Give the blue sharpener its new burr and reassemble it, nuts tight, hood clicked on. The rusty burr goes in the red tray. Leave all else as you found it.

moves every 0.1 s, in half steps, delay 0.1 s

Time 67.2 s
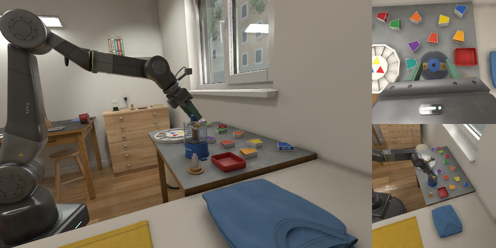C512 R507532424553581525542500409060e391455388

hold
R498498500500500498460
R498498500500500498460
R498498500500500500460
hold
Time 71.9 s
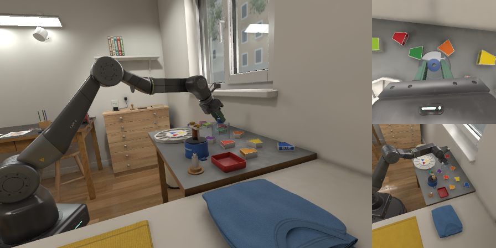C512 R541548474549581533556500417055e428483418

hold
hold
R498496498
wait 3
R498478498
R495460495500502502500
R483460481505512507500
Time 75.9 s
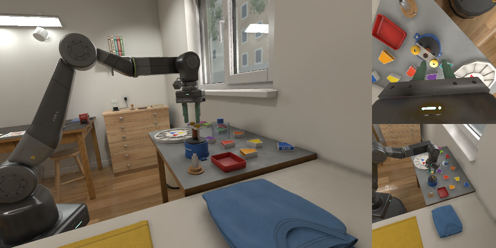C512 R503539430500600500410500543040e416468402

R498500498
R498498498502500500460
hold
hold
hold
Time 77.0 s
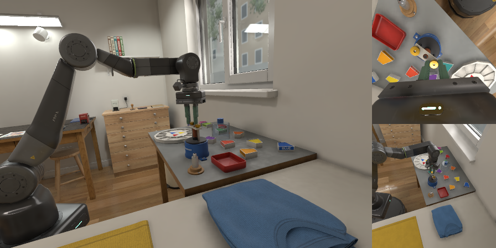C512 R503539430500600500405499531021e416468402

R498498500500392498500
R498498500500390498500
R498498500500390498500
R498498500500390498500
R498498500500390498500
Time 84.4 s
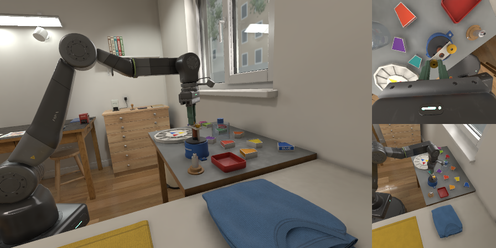C512 R503539430500600500498500400020e416468402

R498498498500388500500
R498498498500390500500
R498498498500390500500
R498498500502390500500
R498498500502390500500
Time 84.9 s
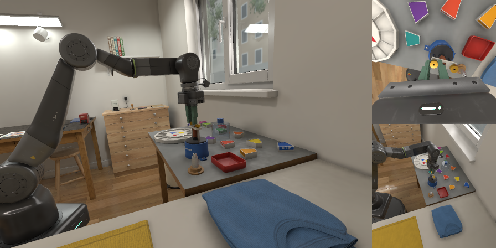C512 R503539430500600500580500440020e416468402

R498498498500390500500
R498498498500390500500
R498498498500390500500
R498498498500390500500
R498498500500390500500
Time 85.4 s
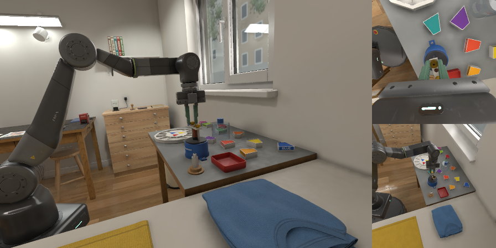C512 R503539430500600500588500547020e416468402

R498498500500390500500
R498498500500390500500
R498498498500398500512
R498498498500436500500
R498498498500476500500
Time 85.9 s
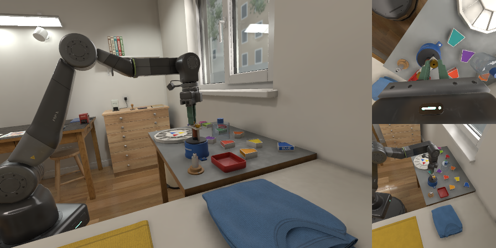C512 R503539430500600500518500598020e416468402

hold
hold
hold
hold
hold
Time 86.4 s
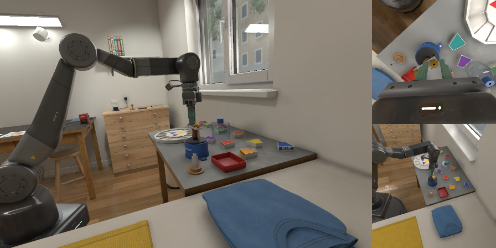C512 R504539430500600500516500599032e416468402

R496498499500508500500
R498498500500546500500
R498498500500588498500
R498498498500606498500
R496498497500610500500
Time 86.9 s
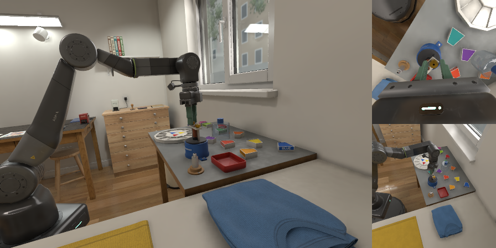C512 R503539430500600500557500582032e416468402

R498498498500610500500
R498498498500610500500
R498498500500610500500
R498498500500610500500
R498498498500610500500
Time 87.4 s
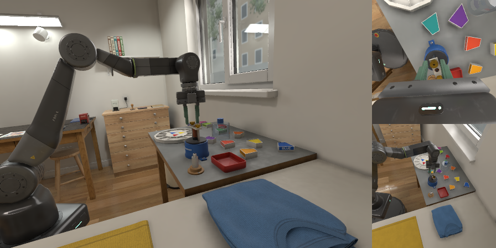C512 R503539430500600500600500492032e416468402

R498498498500610500500
R498498498500610500500
R498498500500610498500
R498498498500610498500
R496498497502610500500
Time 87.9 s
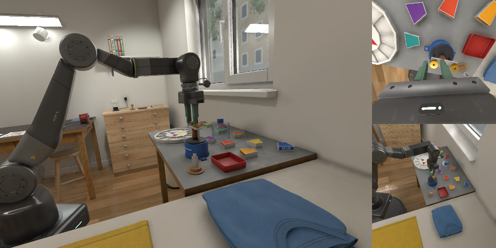C512 R503539430500600500544500410032e416468402

R498500498502610500500
R498498500500610500500
R498498500500610500500
R498498498500610500500
R498498498500610500500
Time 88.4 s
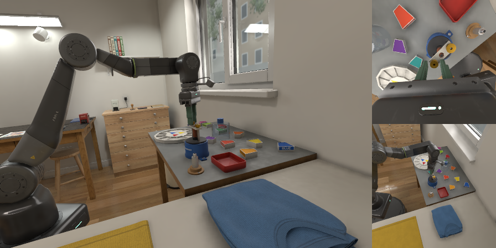C512 R503539430500600500445500417032e416468402

R498498498500610500500
R498498500500610500500
R498498500500610500500
R498498500500610498500
R496498497500602498500
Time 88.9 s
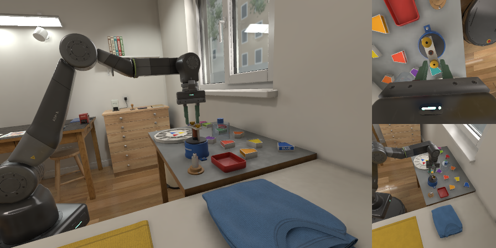C512 R504539430500600500400500505032e416468402

R496498497500564500500
R498498498500524500500
hold
R498498498500500500468
hold
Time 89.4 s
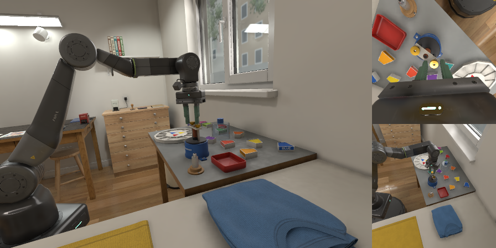C512 R503539430500600500410500544032e416468402

hold
hold
hold
hold
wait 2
R498498498500454500500
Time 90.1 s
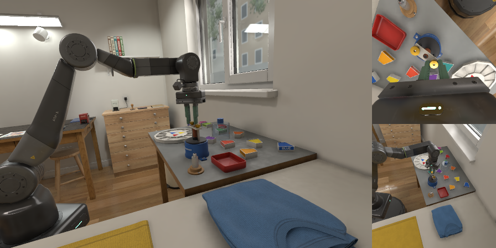C512 R503539430500600500410500543021e416468402

R498498498502406500500
R498498498502390500500
R498498498500390500500
R498498498500390500500
R498498498500390500500
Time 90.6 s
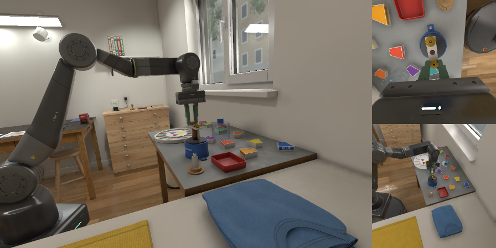C512 R503539430500600500413500451021e416468402

R498498498500390500500
R498498498500390500500
R498498498500390500500
R498498498500390500500
R498498498500390500500
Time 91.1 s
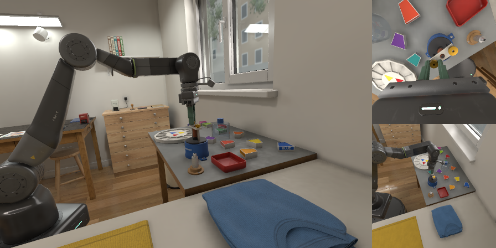C512 R503539430500600500509500400021e416468402

R498498498500390500500
R498498498500390500500
R498498498500390500500
R498498498500390500500
R498498498500390500500
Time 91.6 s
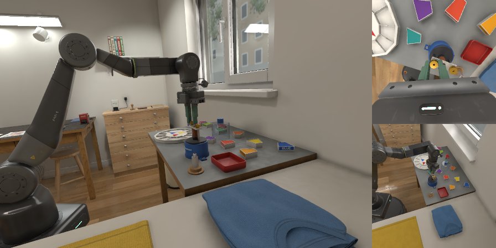C512 R503539430500600500585500448021e416468402

R498498498500390500500
R498498498500390500500
R498498498500388500500
R498498498500388500500
R498498498500390500500
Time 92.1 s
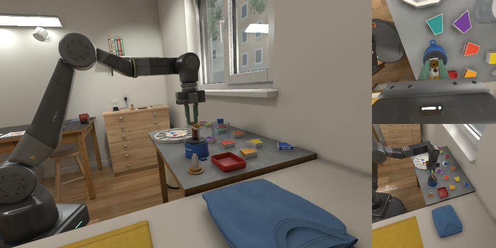C512 R503539430500600500588500548021e416468402

R498498498500390500500
R498498498500390500500
R498498498500398500511
R498498498500436500500
hold
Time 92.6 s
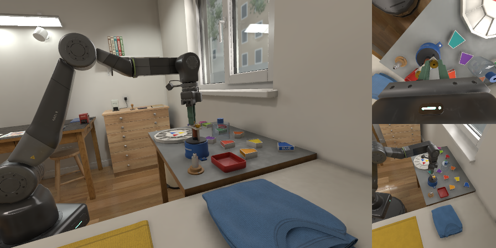C512 R503539430500600500518500598021e416468402

R498498498500496500500
hold
hold
R498498500500508500500
R498498500500546500500
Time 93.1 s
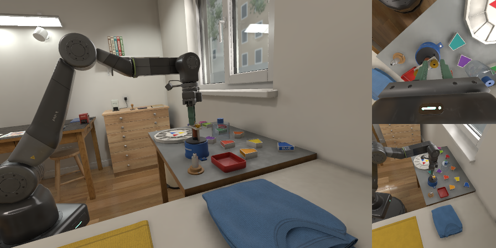C512 R504539430500600500523500597032e416468402

R498498500500588500500
R496498497500608500500
R496498497500610500500
R498498498500610500500
R498498500500610500500
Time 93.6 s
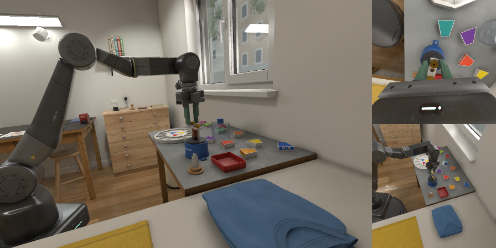C512 R503539430500600500594500533032e416468402

R498498500500610500500
R498498498500610500500
R498498498500610500500
R498498498500610500500
R498498500500610500500
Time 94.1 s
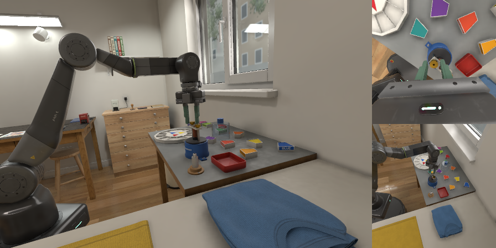C512 R503539430500600500576500435032e416468402

R498498500500610500500
R498498498500610500500
R498498498500610500500
R498498498500610500500
R498498500500610500500
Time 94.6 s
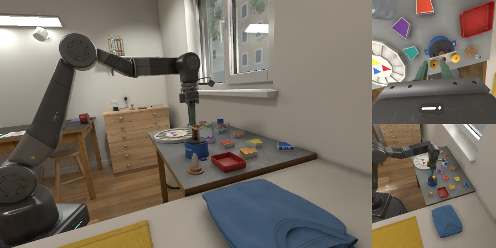C512 R503539430500600500493500400032e416468402

R498498498500610498500
R498498498500610498500
R496498497502610500500
R498498500502610500500
R498498500500610500500
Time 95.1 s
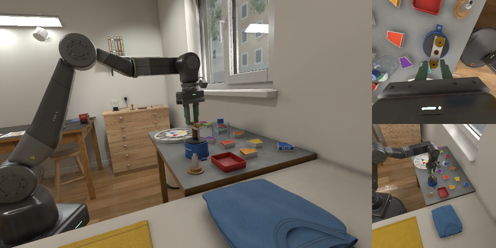C512 R503539430500600500411500455032e416468402

R498498500500610500500
R498498498500610500500
R498498498500602500500
R498498498500564500500
hold
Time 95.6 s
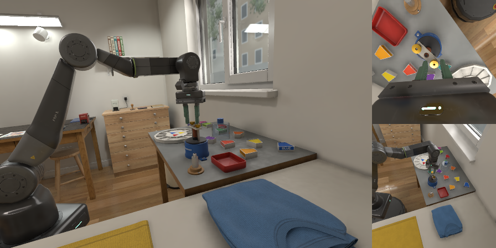C512 R503539430500600500409500542032e416468402

R498498498500504500500
R498498500500500498469
hold
R496498497500500500500
hold
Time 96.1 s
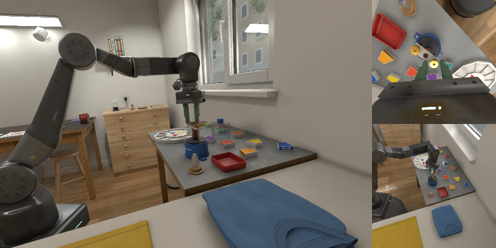C512 R503539430500600500410500543021e416468402

hold
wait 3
R498498498500454500500
R498498498500408500500
R498498498500390500500
R498498498500390500500
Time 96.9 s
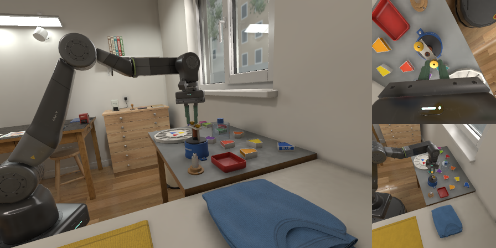C512 R503539430500600500400500501021e416468402

R498498498500390500500
R498498498500390500500
R498498498500390500500
R498498498500390500500
R498498498500390500500
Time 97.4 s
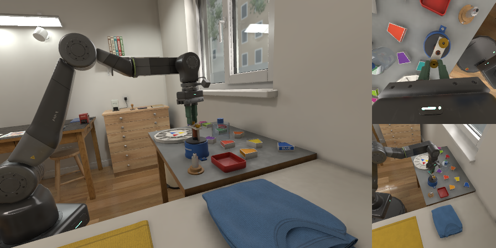C512 R503539430500600500449500414021e416468402

R498498498500390500500
R498498498500390500500
R498498498500390500500
R498498498500390500500
R498498498500390498500
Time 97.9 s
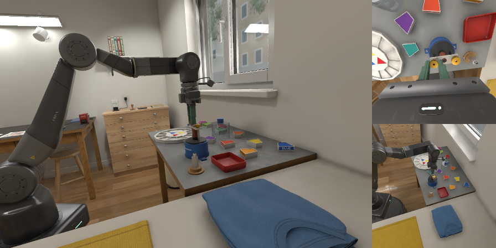C512 R503539430500600500548500412021e416468402

R498498498500390500500
R498498500500388500500
R498498500500388500500
R498498500500390500500
R498498500500390500500
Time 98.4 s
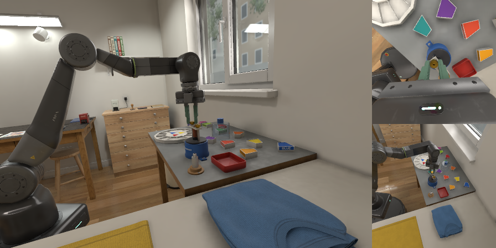C512 R503539430500600500600500498021e416468402

R498498500502390500500
R498496498502390500500
R498496498500390500500
R498496498500390498500
R498496500500398498500
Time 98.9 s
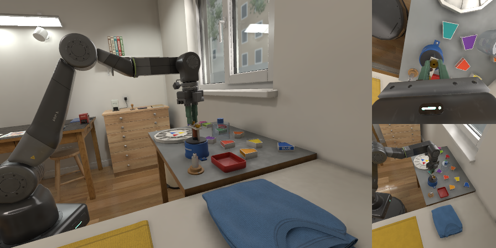C512 R503538430500600500553500585021e416468402

R496496497500436500500
hold
R498498498500496500500
hold
hold
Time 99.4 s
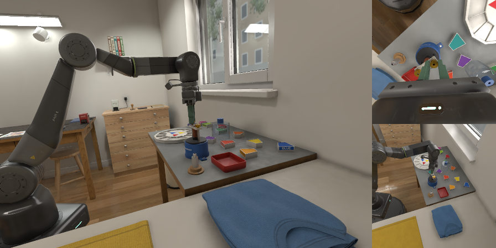C512 R503538430500600500516500599021e416468402

R494480501500504500500
R487468504500512500500
R470478511502534500500
R457498517500558500500
R450518520500578500500
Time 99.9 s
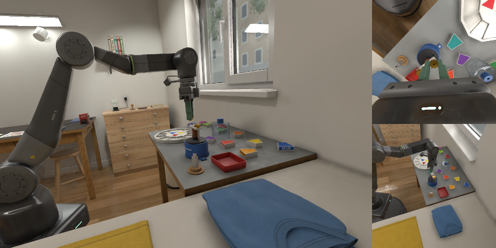C512 R499534432500600500534500594021e411465402

R448534520500592500500
R451544516500598500500
R457548517500600500500
R463554514500600500500
R468558511500600500500
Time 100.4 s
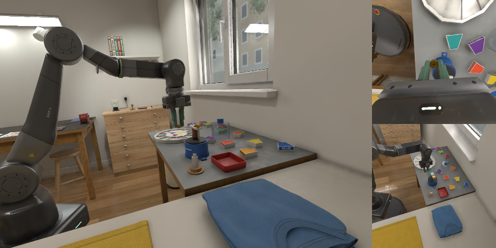C512 R487545437500600500594500533021e404462402

R474560508500596500500
R483556507500586500500
R489550502500560500500
R494540499502534500500
R496522499502514500500
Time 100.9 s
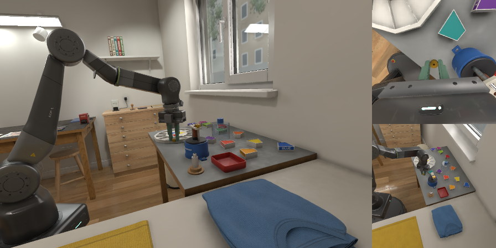C512 R482561439500600500592500462021e406464405

hold
R498498498
hold
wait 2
R498508498500500498500
R498520498
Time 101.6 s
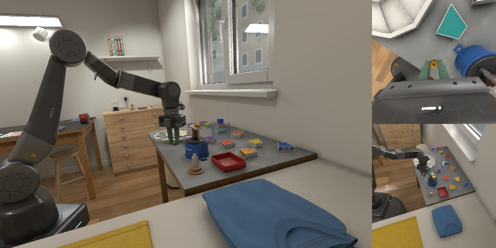C512 R482564439500600500591500459021e406464405

R498522500
R498516500
R498514498
R498512498500502500520
hold
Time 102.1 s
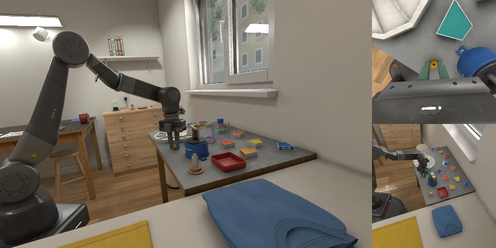C512 R482569439500600500591500458021e408465406

R498500500
hold
hold
hold
R498478498
R498454498500508500500
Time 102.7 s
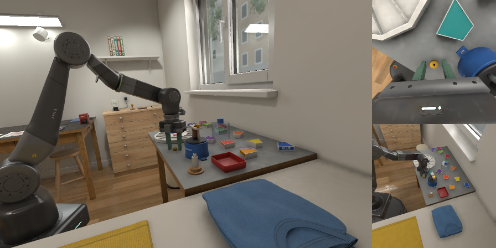C512 R482568439500600500591500458041e407465406

R501434496500536500500
R501426496500566500500
R503428496500584500500
R503434494500592500500
R503440492500596500500
